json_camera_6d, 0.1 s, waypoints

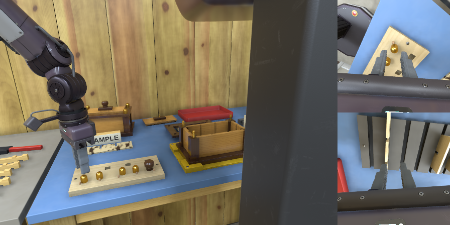R 396 -39 892, 4 96 29, 43 25 -87, 25. L -227 140 556, 5 96 29, -66 -19 72, 27. Base. Camera 351, -4 -96 -29
{"right": {"position": [0.396, -0.039, 0.892], "rotation": [0.903, -0.159, 0.398, 0.427, 0.248, -0.870], "gripper": 0.025}, "left": {"position": [-0.227, 0.140, 0.556], "rotation": [-0.746, 0.228, -0.626, -0.664, -0.189, 0.723], "gripper": 0.027}, "base": [0.000, 0.000, 0.000]}

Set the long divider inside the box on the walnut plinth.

{"right": {"position": [0.431, -0.041, 0.918], "rotation": [0.954, -0.123, 0.274, 0.298, 0.266, -0.917], "gripper": 0.025}, "left": {"position": [-0.228, 0.140, 0.557], "rotation": [-0.746, 0.228, -0.625, -0.664, -0.189, 0.723], "gripper": 0.027}, "base": [0.000, -0.001, 0.000]}
